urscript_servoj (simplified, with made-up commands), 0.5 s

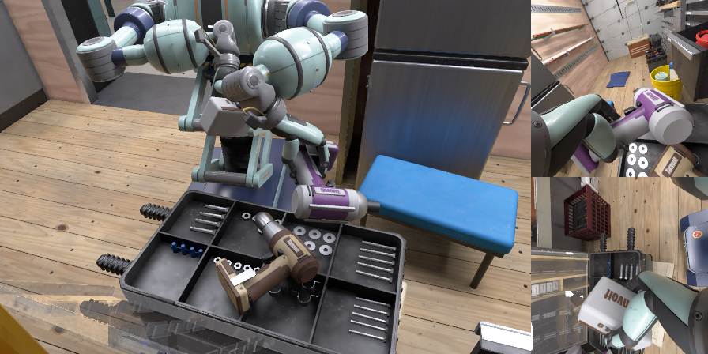R joints 91 1 -83 110 -136 98 51, 499 157 813, 79 58 -18, 15 -48 -87, 68, tips 15 9 125, 20 92 127, 4 92 125, -13 92 121. L joints 103 33 -99 71 71 -116 145, 633 344 772, 18 6 -98, 37 -93 1, 19, tips 15 -30 123, 23 -67 126, 4 -62 125, -12 -62 121. Torso joints 105. Camera 1189 404 1252, -74 -19 -65, -20 98 -6
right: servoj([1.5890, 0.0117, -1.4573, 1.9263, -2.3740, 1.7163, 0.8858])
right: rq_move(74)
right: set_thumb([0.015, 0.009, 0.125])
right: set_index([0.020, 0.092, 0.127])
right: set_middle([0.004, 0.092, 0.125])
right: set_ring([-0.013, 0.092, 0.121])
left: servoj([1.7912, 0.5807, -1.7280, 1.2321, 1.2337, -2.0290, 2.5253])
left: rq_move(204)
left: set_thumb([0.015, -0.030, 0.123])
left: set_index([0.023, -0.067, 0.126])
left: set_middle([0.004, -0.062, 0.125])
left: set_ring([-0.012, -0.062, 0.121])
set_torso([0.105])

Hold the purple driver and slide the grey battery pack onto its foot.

right: servoj([1.6136, -0.0800, -1.5188, 1.7656, -2.4342, 1.5502, 0.9558])
right: rq_move(114)
right: set_thumb([0.017, 0.052, 0.114])
right: set_index([0.020, 0.073, 0.128])
right: set_middle([0.004, 0.076, 0.123])
right: set_ring([-0.012, 0.085, 0.121])
left: servoj([1.9258, 0.2941, -2.0333, 0.7999, 1.6515, -2.0258, 2.6965])
left: rq_move(244)
left: set_thumb([0.016, -0.065, 0.107])
left: set_index([0.020, -0.040, 0.116])
left: set_middle([0.005, -0.053, 0.121])
left: set_ring([-0.013, -0.059, 0.120])
set_torso([0.104])
